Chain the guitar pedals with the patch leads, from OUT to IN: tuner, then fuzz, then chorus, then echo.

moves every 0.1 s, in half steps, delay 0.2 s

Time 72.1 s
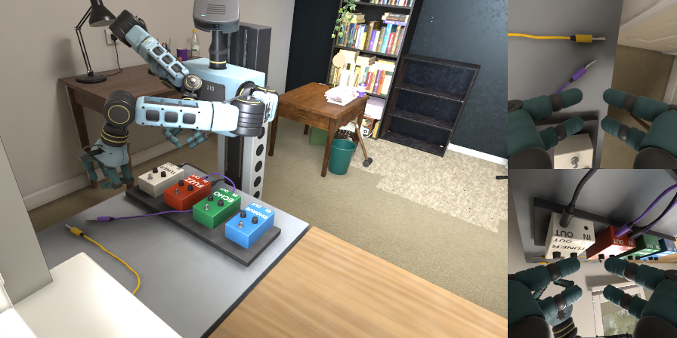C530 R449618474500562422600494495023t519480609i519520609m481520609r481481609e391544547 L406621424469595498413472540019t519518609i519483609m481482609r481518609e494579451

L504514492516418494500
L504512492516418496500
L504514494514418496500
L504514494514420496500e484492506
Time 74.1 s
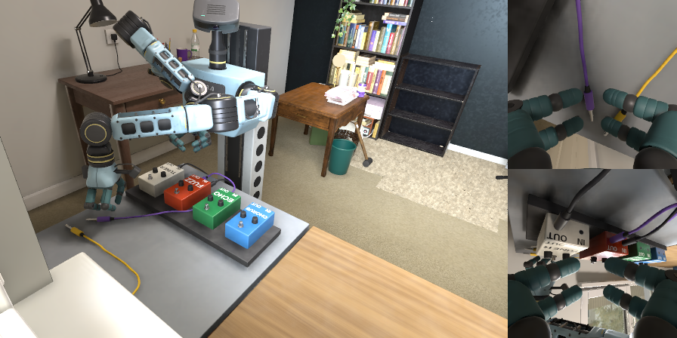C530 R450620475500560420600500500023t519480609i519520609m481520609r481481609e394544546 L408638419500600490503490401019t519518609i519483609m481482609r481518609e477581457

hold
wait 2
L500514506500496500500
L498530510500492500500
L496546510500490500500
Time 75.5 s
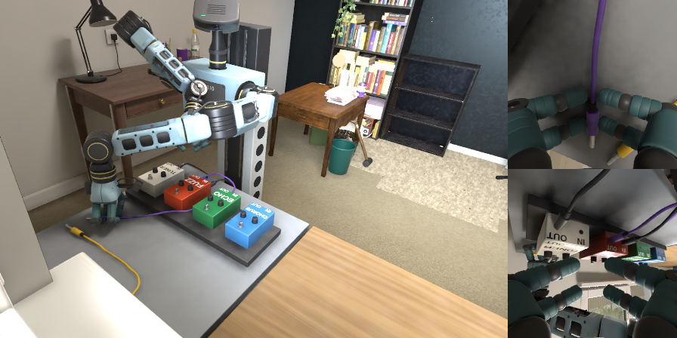C530 R450620475500560420600500500023t519480609i519520609m481520609r481481609e394544546 L407649421501600491513490401007t519512609i519488608m481487608r481513609e476586457

Lt500495500i500504501
Lt500495500i500504501
L502504500t500498498i500503498m500503499r500496497
L502498500t500492493i500512491m500512492r500486490
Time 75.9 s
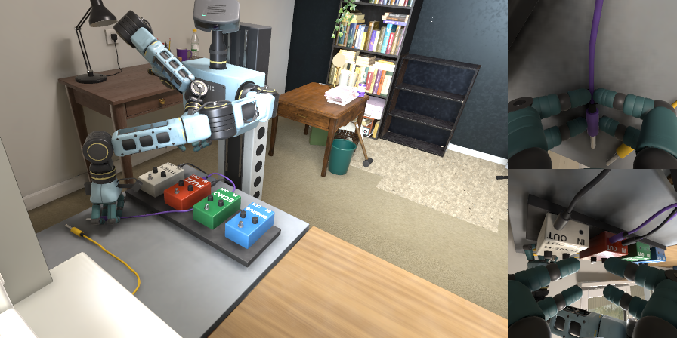C530 R450620475500560420600500500023t519480609i519520609m481520609r481481609e393544546 L407649420501600491513491401001t519507610i519491609m481487608r481515609e475586457

L502490500t500488488i500519483m500518485r500480483
L502476500t500486487i500520481m500519483r500480481
L500460502r500480482
L500448504i500519482m500518484
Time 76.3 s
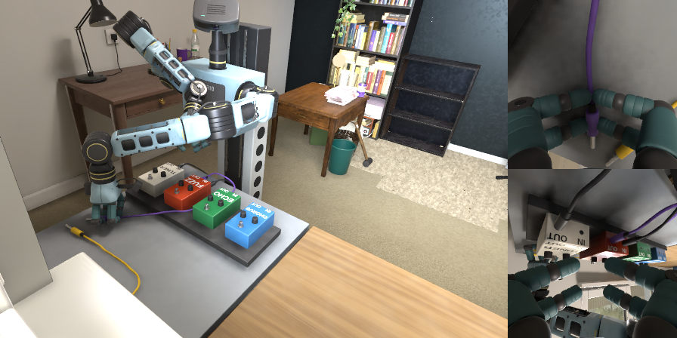C530 R450620474500560420600500500023t519480609i519520609m481520609r481481609e393544546 L407648420502600491513491401000t519507608i519492607m481489607r481512608e476586457

L500444504
L502456502
Lr500481482
hold
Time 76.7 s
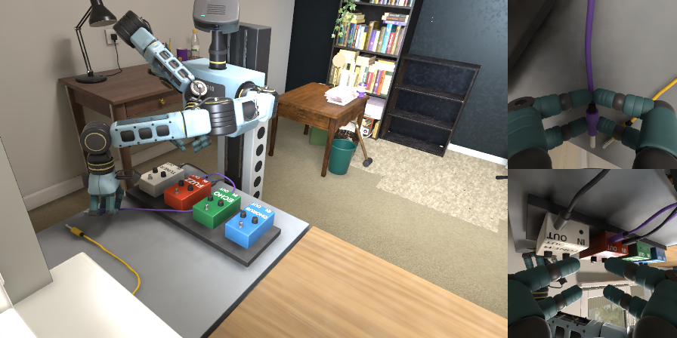C530 R450620475500560420600500500023t519480609i519520609m481520609r481481609e394544546 L407641420501600491513491401000t519507608i519492607m481489607r481512608e476582457

hold
hold
hold
L514466504498496502500
L530430508494494506500
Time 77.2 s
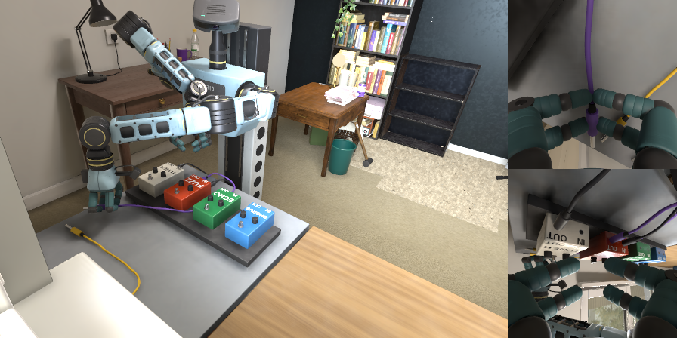C530 R450620475500560420600500500023t519480609i519520609m481520609r481481609e394544546 L407640420501600491513491401000t519507608i519492607m481489607r481512608e476582457

L558394513488488516500e602432473
L584376519482484524500
L608372523476480534500
L626376528471478540500
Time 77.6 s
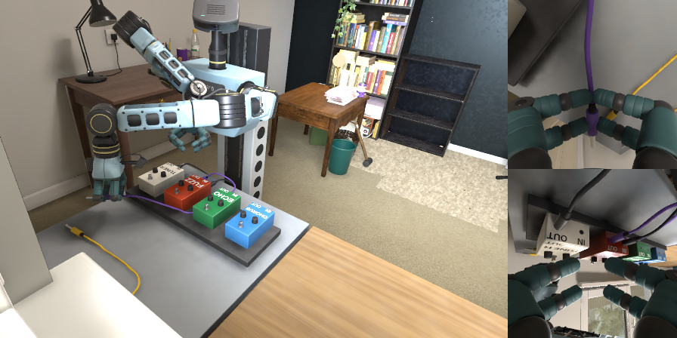C530 R450620475500560420600500500023t519480609i519520609m481520609r481481609e394544546 L414627421496599485519486403000t519507608i519492607m481489607r481512608e489573454

L640392532469476542500
L652410534472474538500
L660432536478472528500
L666450536486470518500
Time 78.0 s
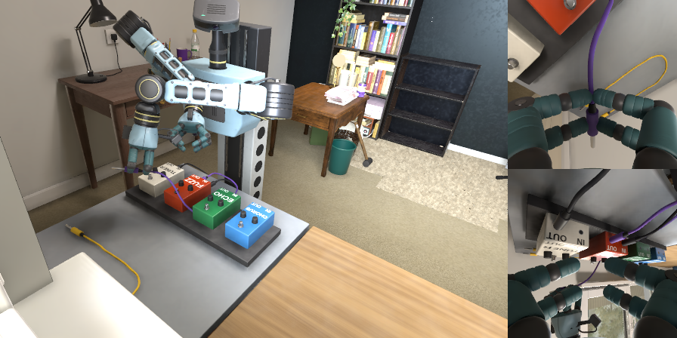C530 R450620475500560420600500500023t519480609i519520609m481520609r481481609e393544546 L434609424478592467535476409000t519507608i519492607m481489607r481512608e521568454

L670468536492468508500
L672480534498466500500
L674492534502466494500
L666500532506466490500
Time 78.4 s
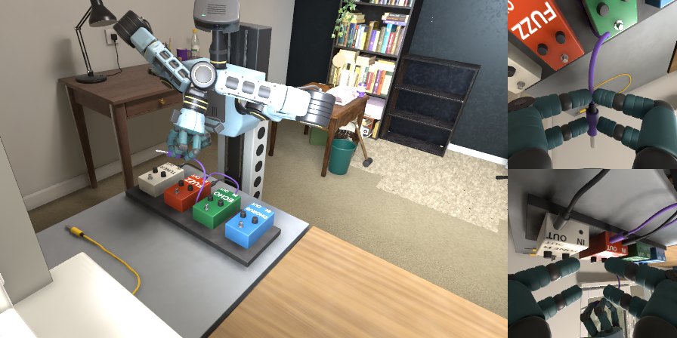C530 R450620475500560420600500500023t519480609i519520609m481520609r481481609e393544546 L460603429476587457551474418000t519507608i519492607m481489607r481512608e545576461

Re476526486 L622504524506474490500
Re452558471 L572504515
Re435588459
Re433606457
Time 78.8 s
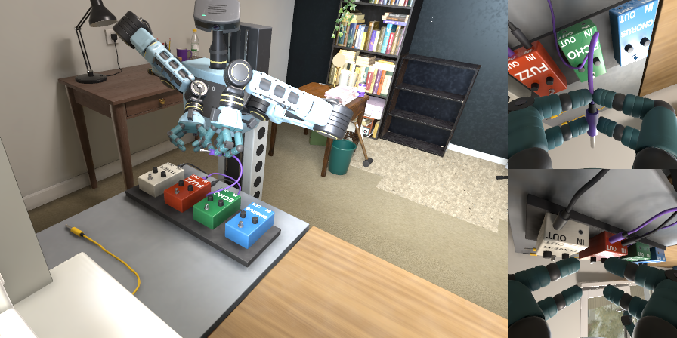C530 R451620475500560420600500500023t519480609i519520609m481520609r481481609e391547544 L481603433485589456562474426000t519507608i519492607m481489607r481512608e557586469

Re439616459
Re446624463
Re454628469 L502498504
R504500484e478606472 L536504508506492494500
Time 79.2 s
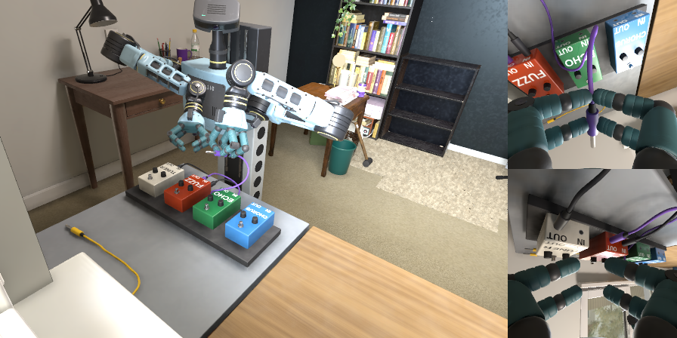C530 R450620475500560420600500500023t519480609i519520609m481520609r481481609e380563538 L482603433487589457562473426000t519507608i519492607m481489607r481512608e557586469

R511500462e502570474 L586514515514482488500
R519500436 L620526520522476484500
R527500420 L628538520530474484500
R529500410 L620546518534476484500e533540544
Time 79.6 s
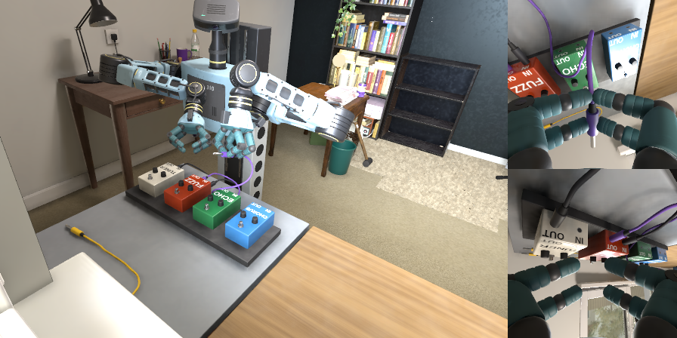C530 R452620470500560420600500499023t519480609i519520609m481520609r481481609e379577534 L492605434494592461566475429000t519507608i519492607m481489607r481512608e561590472

R531498398 L616566516538476485500e541532559
R534498386 L618588516540474487500e549520577
R533498390 L618612514534474488500e553500595
R531498404496498500500 L612626509524476492500e549486601
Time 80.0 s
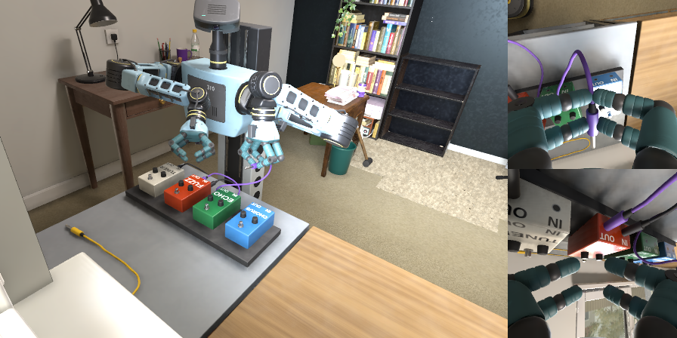C530 R456621454499561420600500499023t519480609i519520609m481520609r481481609e387579529 L511614437504598479573483434000t519507608i519492607m481489607r481512608e567597481

R521498436 L584624501514482494500
R512496466 L550612493506488496500
R504496486 L522580488
L508546492
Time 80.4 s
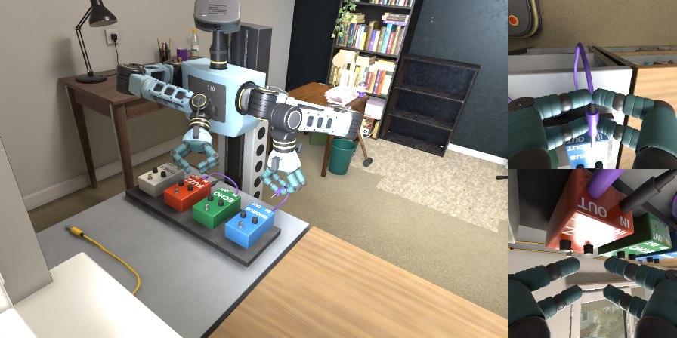C530 R460621442500560420600500500023t519480609i519520609m481520609r481481609e395581525 L525634437509599492580488441000t519507608i519492607m481489607r481512608e573595494

hold
hold
hold
L498500502
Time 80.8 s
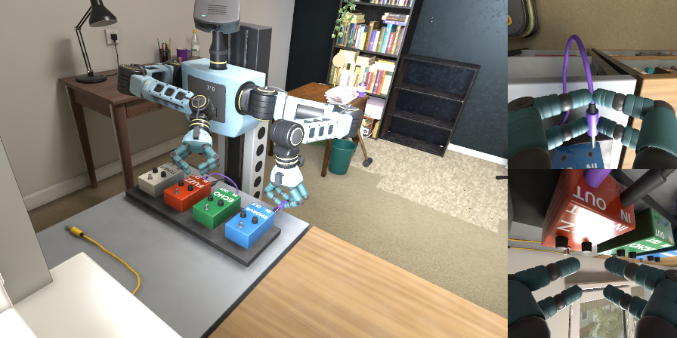C530 R460620441500559420600500500023t519480609i519520609m481520609r481481609e395581525 L526640436509599492580487442000t519507608i519492607m481489607r481512608e574594495

hold
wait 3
R498512506500502500500 L490500494
R496524508502502500500 L480502484500500502500
R496534508 L478502480
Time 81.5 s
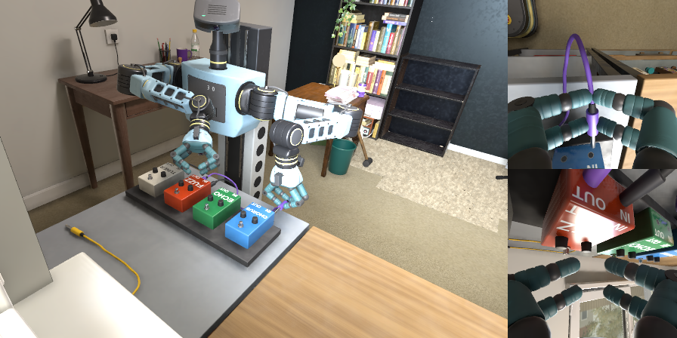C530 R460621441500559419600500500023t519480609i519520609m481520609r481481609e395581525 L526640436509599492580487442000t519507608i519492607m481489607r481512608e573594495

R496538504 L480502480
R498538504 L480500478
R500536504 L480500476
R500526504 L476500470
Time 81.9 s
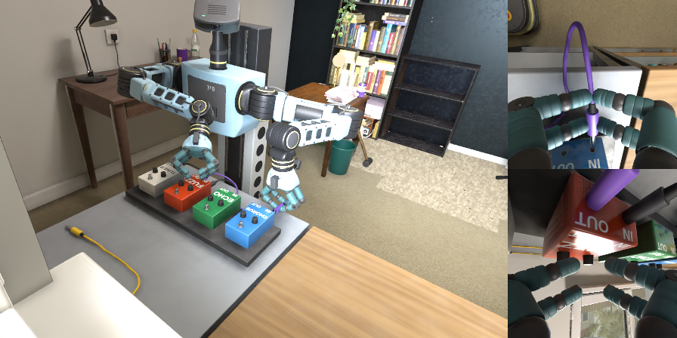C530 R460626442499560420600500499023t519480609i519520609m481520609r481481609e395584525 L523641432509599492580488442000t519507608i519492607m481489607r481512608e572594490

R500522502 L474500466
L471502460
L469502456
L473502464
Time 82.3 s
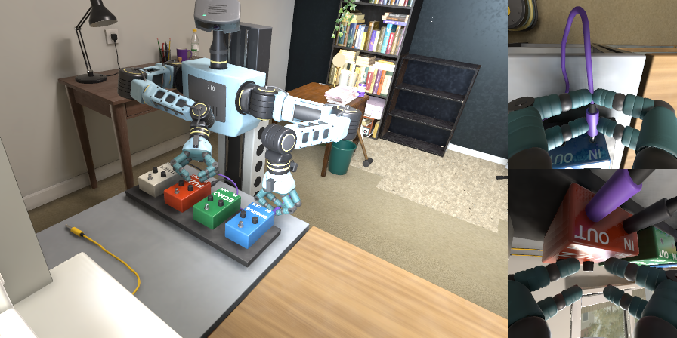C530 R460627442499560420600500499023t519480608i519520608m481520609r481481609e395584524 L520641428509599492580488442000t519507608i519492607m481489607r481512608e569593485

Rt500500501i500500502
hold
hold
Rt500500502i500502503
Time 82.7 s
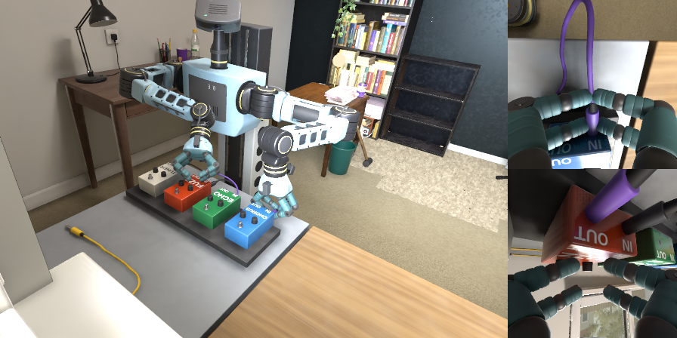C530 R460627442499560420600501499022t518480608i519518608m481520609r481481609e395585524 L518641425508599491581488442000t519507608i519492607m481489607r481512608e567592482

hold
hold
R498520500 L494502498
R498518500i500502503 L500500504
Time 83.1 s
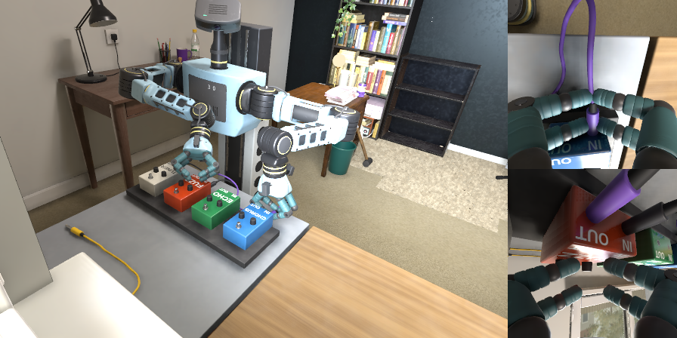C530 R460627442499560420600500499022t518480608i519519608m481520609r481481609e395585525 L517641424508599491580488442000t519507608i519492607m481489607r481512608e567592481

R500510500t500500502i500503503 L504500510
R500502502 L506498512
L506498512
R502502502i500503503
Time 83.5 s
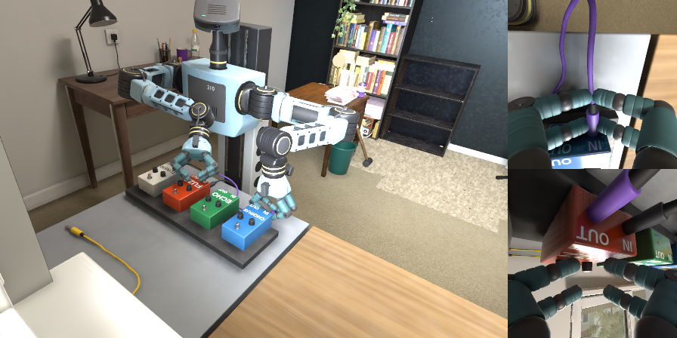C530 R459627442499561421600500499022t518481609i519519608m481520609r481481609e395584525 L517641424508599491580488441000t519507608i519492607m481489607r481512608e567592482

Ri500503503
R502502502
hold
hold
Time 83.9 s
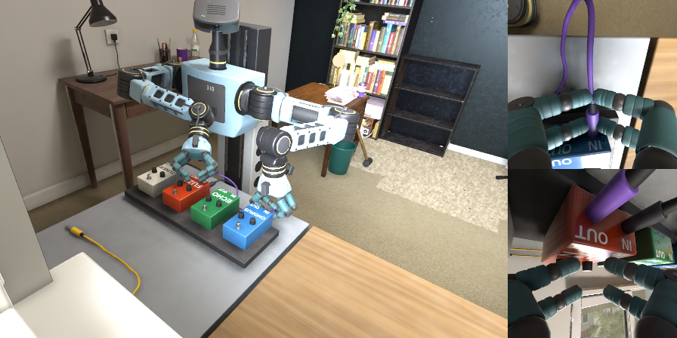C530 R459627442499560420600500499023t518480610i519520610m481520609r481481609e395584525 L517641425509599492580488441000t519507608i519492607m481489607r481512608e568592482

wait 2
Rt501500500
R502498502 Lt500487488i500518483r500481483
R500478506t501500499i500502501 L500498502t500493493i500512490m500512491r500487489
R498454514e494472506 Lt500504498i500498498m500500498r500499497
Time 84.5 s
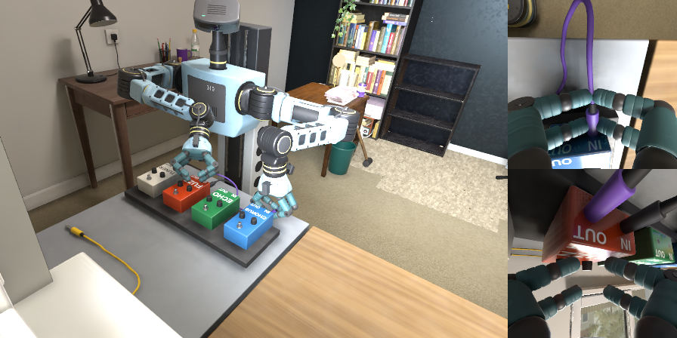C530 R460627442499560420600500499023t519480610i519520610m481520609r481481609e395584525 L518641425509599492580488442000t519507608i519492607m481489607r481512608e568592483

R487434544t500500499i500500499 Lt500512501i500489502m500492502r500507501
R479428574t499500500 L498492502t500512501i500487502m500491502r500508501
R471438594t499500500i500499498 L498470506i500488502m500492502r500508501
R471450592i500499499 L496438508t500503501i500495501m500496501r500504501
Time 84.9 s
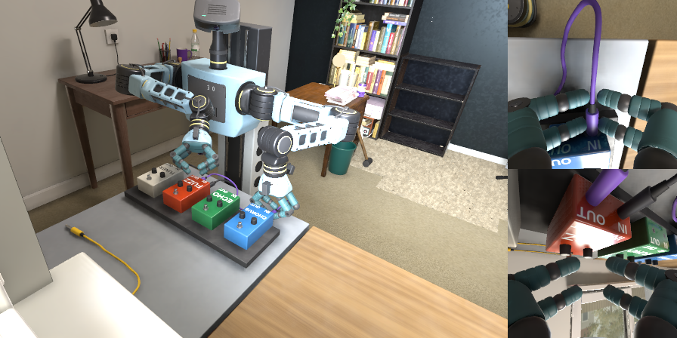C530 R459619447499560420600500499024t519480609i519521610m481520609r481481609e391579527 L518640425508599492580488442016t519517609i519485608m481483608r481517608e568592482

R479468568 L496400510i500499500m500499500r500501500e494500486
L496374510t500499500i500501500e486498476
L496368508
L498378504
